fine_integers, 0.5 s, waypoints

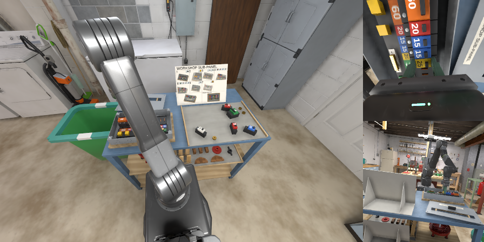R 517 155 87, 0 0 -100, 100 -6 0, 39. Camera -92 -14 668, 66 -12 -74, -18 -98 0
51731,15504,8694,-22809,-21569,21,3928

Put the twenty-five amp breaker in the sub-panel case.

51547,15448,7506,-22810,-21560,54,2947
